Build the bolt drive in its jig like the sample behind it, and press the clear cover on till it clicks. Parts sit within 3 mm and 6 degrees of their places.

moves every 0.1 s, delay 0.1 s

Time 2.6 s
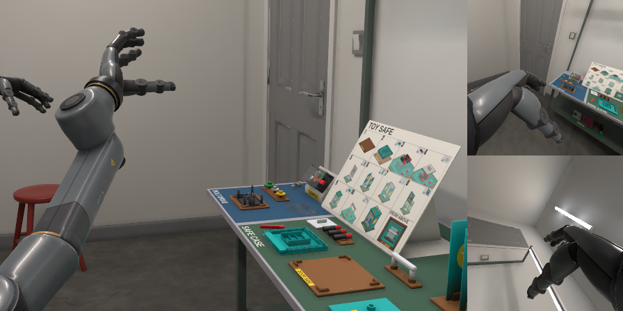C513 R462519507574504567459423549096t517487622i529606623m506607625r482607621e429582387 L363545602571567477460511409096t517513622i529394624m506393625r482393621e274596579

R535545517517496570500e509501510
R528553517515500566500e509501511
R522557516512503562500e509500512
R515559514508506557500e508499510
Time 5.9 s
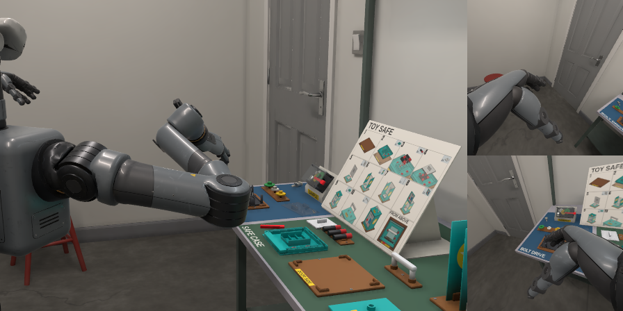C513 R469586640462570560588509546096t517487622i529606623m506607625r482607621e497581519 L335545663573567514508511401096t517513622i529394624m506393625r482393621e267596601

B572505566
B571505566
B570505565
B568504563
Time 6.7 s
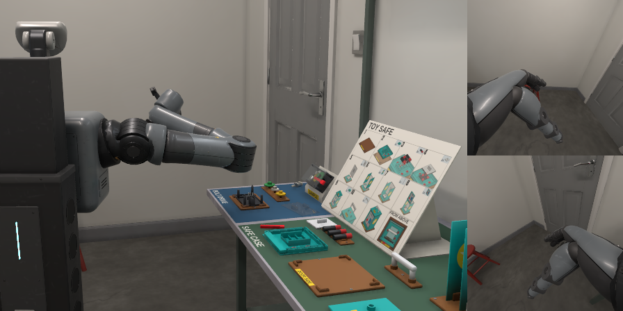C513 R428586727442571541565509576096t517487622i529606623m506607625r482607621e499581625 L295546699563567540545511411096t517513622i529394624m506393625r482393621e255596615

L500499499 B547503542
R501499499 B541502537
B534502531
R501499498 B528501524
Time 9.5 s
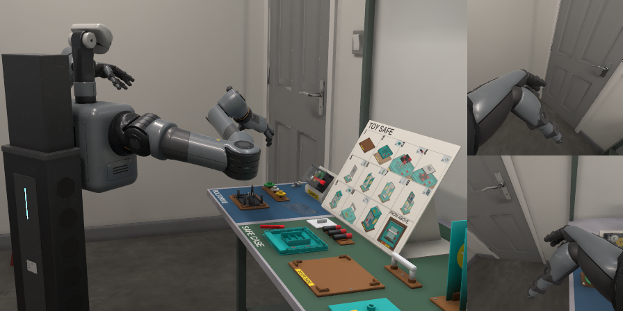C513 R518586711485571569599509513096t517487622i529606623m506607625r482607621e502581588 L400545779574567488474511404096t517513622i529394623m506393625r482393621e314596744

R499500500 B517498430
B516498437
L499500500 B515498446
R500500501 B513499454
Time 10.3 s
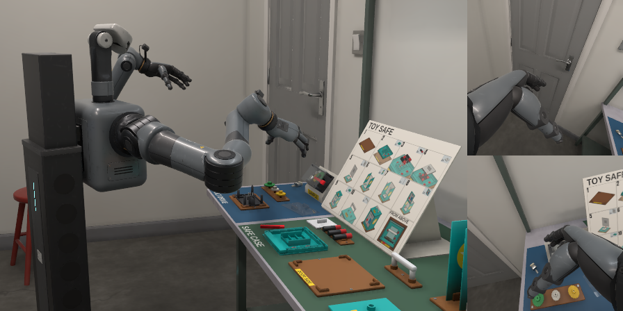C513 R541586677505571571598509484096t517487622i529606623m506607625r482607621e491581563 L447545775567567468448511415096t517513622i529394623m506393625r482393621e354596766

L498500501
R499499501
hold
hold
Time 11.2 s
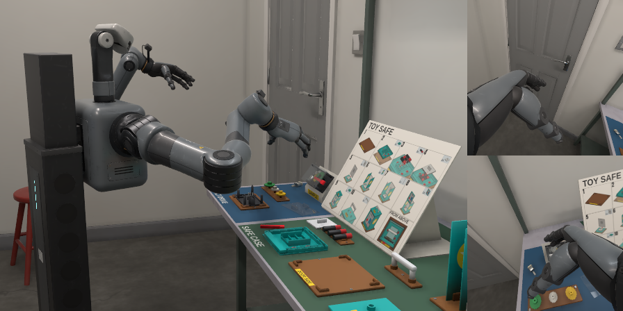C513 R541586677505571571598509484096t517487622i529606623m506607625r482607621e491581563 L447545775567567467448511416096t517513622i529394624m506393625r482393621e355596766

R500491500e500491500 L500491500e500491500
R500485500e500485500 L499485500e500485500
R500480500e500481500 L499480500e500480501
R500475500e501479501 L500475500e501476502
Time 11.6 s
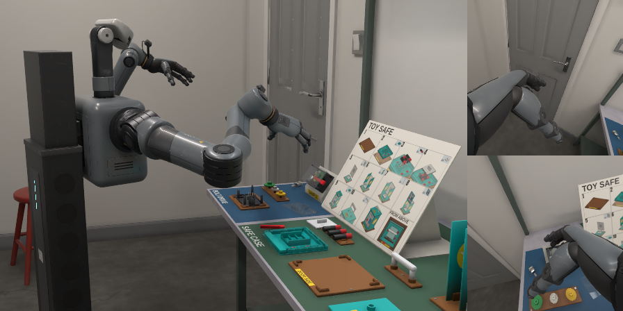C513 R541580677505571571598509484096t517487622i529606623m506607625r482607621e491575563 L447539775567567467448511416096t517513622i529394623m506393625r482393621e355590766

R500476500e501479501 L500475500e501476502
R500478500e500479500 L500478500e500479501
R499482500e499481499 L500482499e500482499
R499479500e500479500 L500480499e500480499
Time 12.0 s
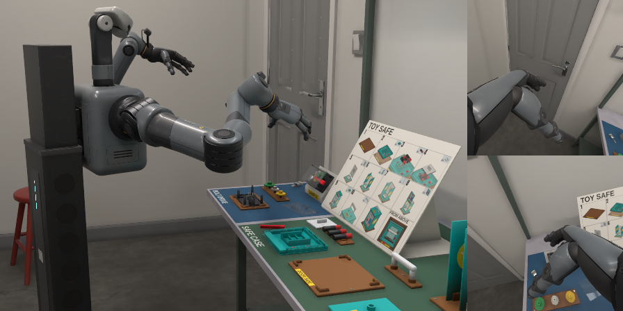C513 R541570677505571571598509484096t517487622i529606623m506607625r482607621e492566564 L447529775567567467448511416096t517513622i529394623m506393625r482393621e356580767

R500478500e500478500 L500478500e500478500
R500478500e500478500 L500478500e500478500
R500479500e500479500 L500479500e500479500
R500480500e500480500 L500481500e500480499
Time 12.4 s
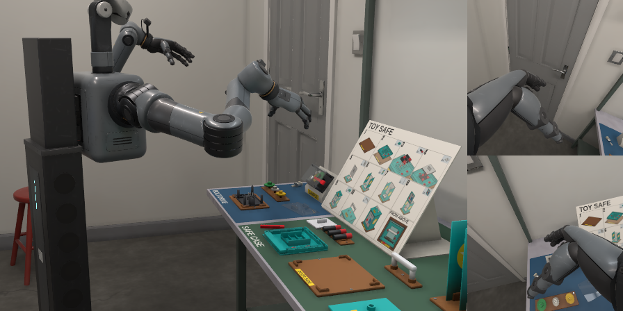C513 R541561677505571571598509484096t517487622i529606623m506607625r482607621e492557564 L447520775567567467448511416096t517513622i529394623m506393625r482393621e356571767

R500479500e500479500 L500479500e500479500
R500478500e500478500 L500478500e500478500
R500478500e500478500 L500478500e500478500
R500479500e500478500 L500479500e500479500
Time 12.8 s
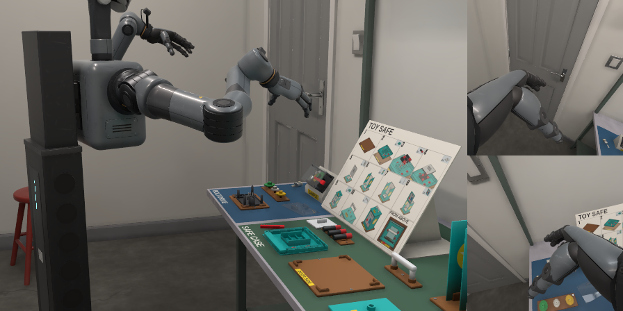C513 R541551677505571571598509484096t517487622i529606623m506607625r482607621e492547564 L447511775567567467448511416096t517513622i529394623m506393625r482393621e356561767

R500480500e500480499 L500480500e500480500
R500480499e500481500 L500480500e500480500
R500480500e500481500 L500480500e500480500
R500483500e499481499 L500483500e499483499
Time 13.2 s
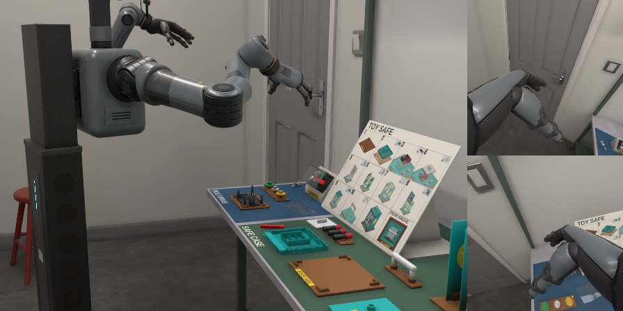C513 R541543677505571571598509484096t517487622i529606623m506607625r482607621e492539564 L447502775567567467448511416096t517513622i529394623m506393625r482393621e356553767

R500488500e498483499 L500488500e498487497
R500494500e499490500 L500494500
hold
hold
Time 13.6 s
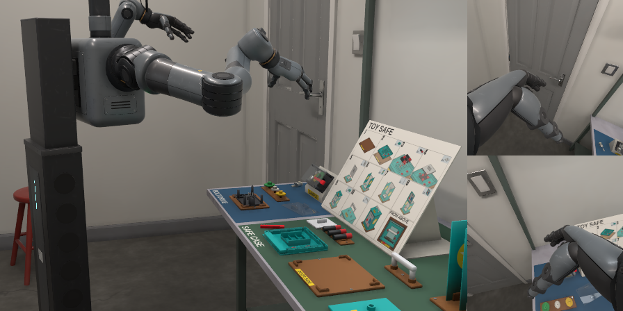C513 R541539677505571571598509484096t517487622i529606623m506607625r482607621e491534563 L447499775567566467448511416096t517513622i529394623m506393625r482393621e355549766

L500499500
hold
hold
Rm500498500
Rm500481499r501490501
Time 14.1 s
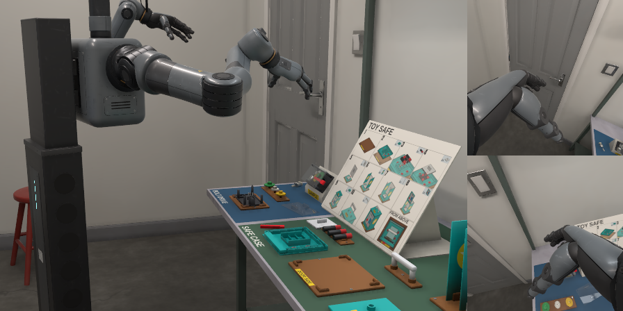C513 R541539677505571571598509484096t517487622i529606623m506607625r482607621e491534563 L447499775567567467448511416096t517513622i529394623m506393625r482393621e355549766

Rm500456486r504458495
Ri500499500m500444464r505437468
Rm500457457r504447448
Rm500480468r501475453
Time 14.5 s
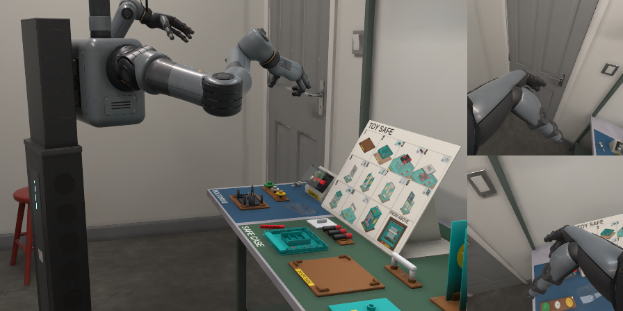C513 R541539677505571571598509484073t517487622i529605624m506549593r487544593e491534563 L447499775567567467448511416096t517513622i529394623m506393625r482393621e355549766

hold
Rm500498493r500500492
Ri500499501m500500495r500500497
R501497504499501500500t500506502i499489502 L504499497
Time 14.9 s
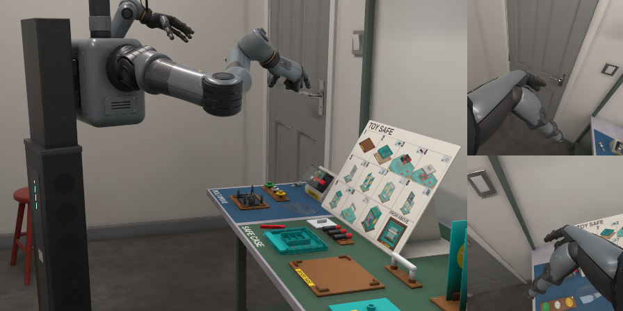C513 R541539677505571571598509484070t517487622i529605624m506543576r487540567e491534563 L447499775567567467448511416096t517513622i529394623m506393625r482393621e355549766

R503493510498503500500t500511502i498483502 L511497493
R506491519496506501500t500512501 L520495488500499501500
R509492528494508501500t500512500i499490499 L528494483
R510504529493511502500t500510499i499491499 L536493478500499501500
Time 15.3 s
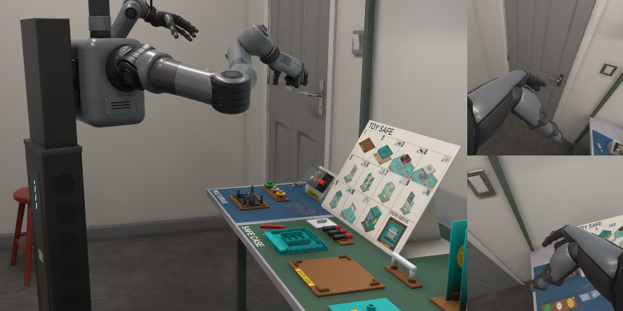C513 R543536684510575566597509475049t517500624i527588625m506544575r487540567e500533575 L455497770567567468448511415096t517513622i529394623m506393625r482393621e357543769

R507523524492513503500t500512500i499490500 L543493474499498502500
R504539516491513504500t500513500i499488500 L546494471499498502500
R502548508491513505500t500512500i499488500 L546496469500498501500
R501551505492514505500t500510500i500493500e503515524 L546498469500498501500e536471508
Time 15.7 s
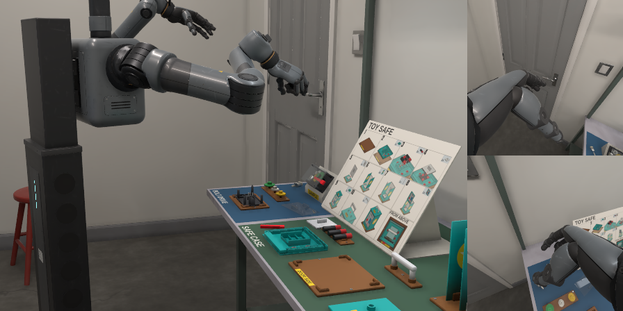C513 R546551692517583553589510456028t517514624i526574625m506544575r487540567e505538591 L474495759565569469450508414096t517513622i529394623m506393625r482393621e365525774

R501552505492514505500t500508500i500495500e502514524 L546499470
R501552505491513505500t500507500i500497500 L546500468499499501500
R501552506491513505500t500499500i500494499 L543500464499498502500
R501551505492513505500t499500500i500499500 L534499457500498502500
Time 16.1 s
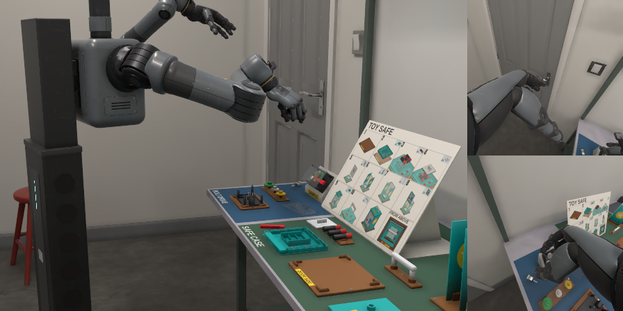C513 R546574693519591538578509438017t517522624i525568625m506544575r487540567e505545602 L493495745564571471453506412096t517513622i529394623m506393625r482393621e387518775

R501551504492513505500t499500500i500499500e495516528 L524499450500498502500
R501551504491513505500t500506499i500497499m500500499r500500499e494514531 L511499447500498502500
R501551505491513505500t500503500i500501500m500499500r500500501e493513533 L499499446499498501500
R500548505492512505500t501502500i500499500m500499500r500500501e491513532 L491500447499499501500e529484487
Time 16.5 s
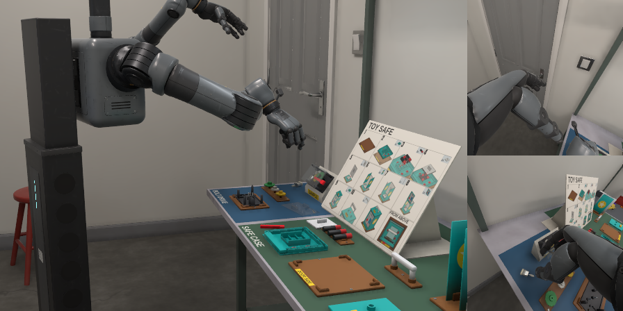C513 R547596695518596521563505423014t517524623i525566624m506544574r487540566e503552615 L499495723563573473456504410096t517513622i529394623m506393625r482393621e406512770

R500541505493511504500t501504499i500496499m500500499r500500499e490511530 L487501447499499502500e520471487
R500533503495509503500t500501500i500501500m500501500r500500499e491508525 L485508448500498503500e513465488
R500525502496507502500 L485517451500498503500e515472486
R500515501498504501500t499498501m500500501r500500501 L488528458499499502500e513481487
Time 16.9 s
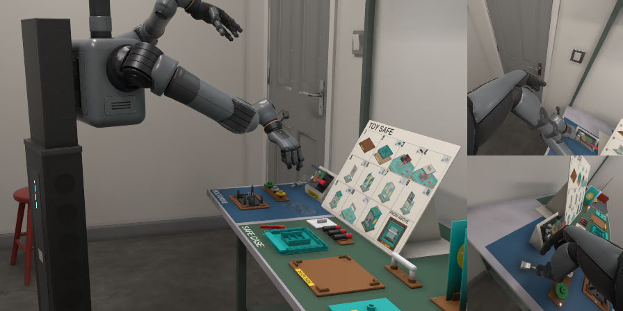C513 R547611696515598510552501414013t517526623i525566624m506544574r487540566e499556627 L493499701561575474458503409096t517513622i529394623m506393625r482393621e414500764

L491539468499499502500e512494491
R501501500 L494547478499498503500e513507495
L496552485499498503500e513516496
L497553489499498502500e511520498
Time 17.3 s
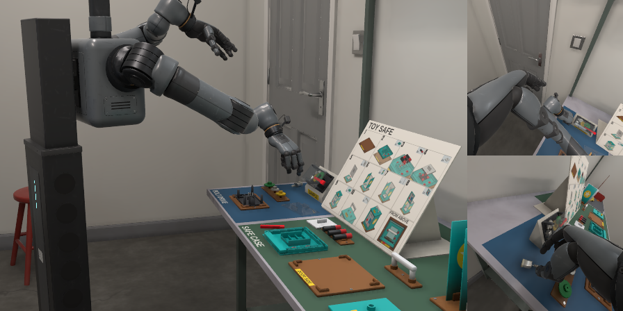C513 R548613696515598510551501414015t516524624i525568625m506544575r487540567e498556628 L490518690560576475461500408096t517513622i529394623m506393625r482393621e419501761

L497553491499499502500e510522497
L497553491499499502500e511527496
L497553491499498502500e512530495
L498553490499498502500e512528493
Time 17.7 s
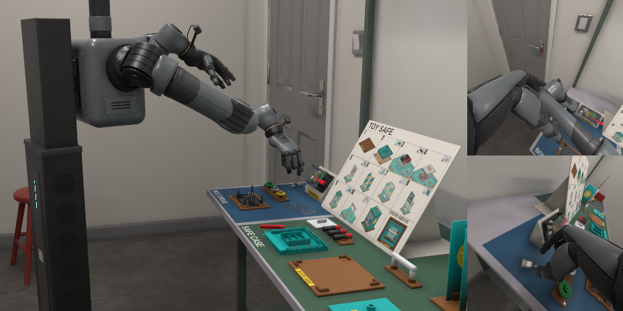C513 R548613696515598510551501414015t516524624i525568625m506544575r487540567e498556628 L489539687558577475463498407096t517513622i529394623m506393625r482393621e423509760

L498553490500499502500e511523492
L497554490500499502500e511523490
L497553491499498502500e508528491
L497552491499498502500e504542490
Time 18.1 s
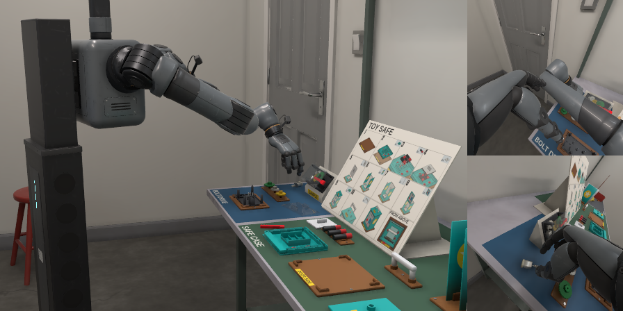C513 R548613696515598510551501414015t516524624i525568625m506544575r487540567e499556628 L488565682556579476466496406096t517513622i529394623m506393625r482393621e429523755

L497553491499498502500e498556487
R499501500 L497554491499498502500e490563487
L497553491499498502500e484561485
L497550491e482554484
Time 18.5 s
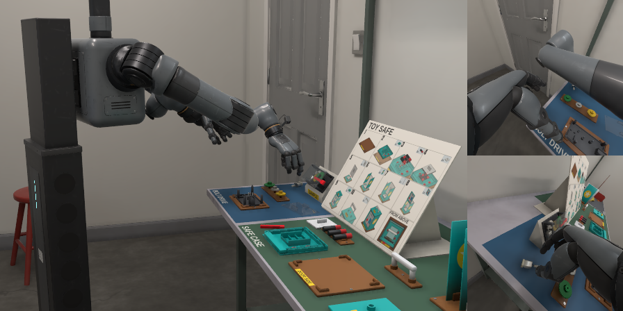C513 R548613697515598510551501414015t516524624i525568625m506544575r487540567e498556628 L487588678554581477469494405096t517513622i529394623m506393625r482393621e425548749

L498544492500499501500e481545484
L498536494500499502500e482536486
L498528495499499501500e484527488
L499518497e489517492
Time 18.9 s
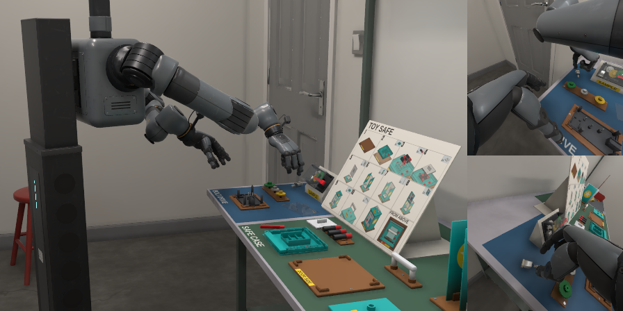C513 R548613696515598510551501414015t516524624i525568625m506544575r487540567e498556628 L486604675553582478470493405096t517513622i529394623m506393625r482393621e418565743

L500507499
L500501500
hold
hold
R502503502
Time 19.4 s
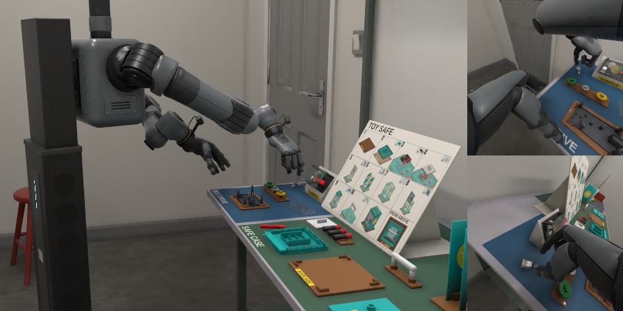C513 R548613696515598510551501414015t516524624i525568625m506544575r487540567e498556628 L486606675553581477470493405096t517513622i529394623m506393625r482393621e417566742

R505509504
R507514506499499500500
R507517506
R505516504500499501500
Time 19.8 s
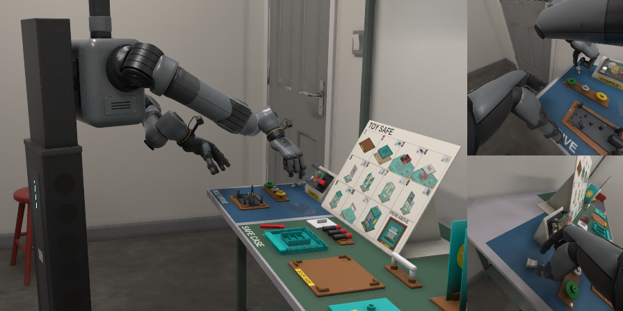C513 R550619699515598509552500414015t516524624i525568625m506544575r487540567e497556633 L486606675553581477470493405096t517513622i529394623m506393625r482393621e417566742

R503513502
R501512501
R500511501
R500508500
